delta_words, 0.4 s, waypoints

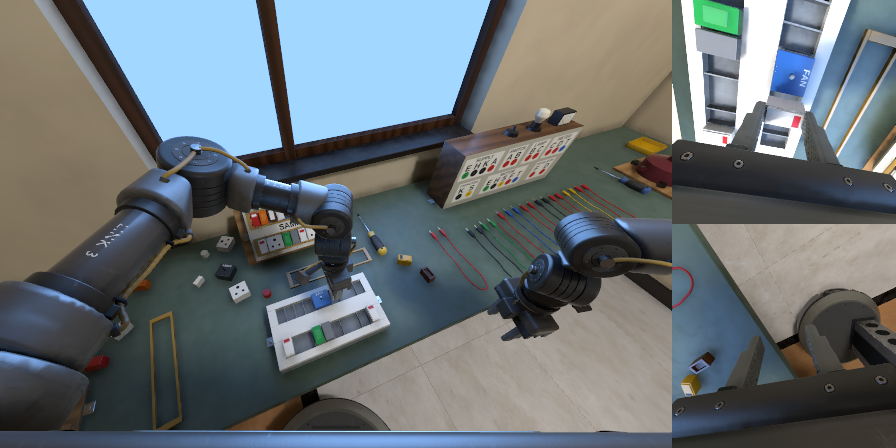R 386 584 212, 0 100 0, 11 0 -99, 50. L -6 612 320, 0 100 0, -37 0 93, 43. Base. Head 0 48. Camera 705, 0 74 67, 100 0 0

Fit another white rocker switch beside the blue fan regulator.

R right 0 tipaway 0 L right 1 down 22 tipaway 0 close 10 B500500500 E500500
